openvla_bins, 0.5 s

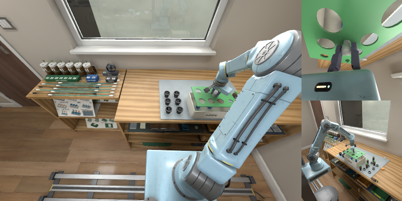R 415 -52 712, 9 56 82, -64 -60 48, 23. Base. Camera 698, 0 -63 -78

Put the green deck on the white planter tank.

127 133 133 128 129 127 52 128 128 128
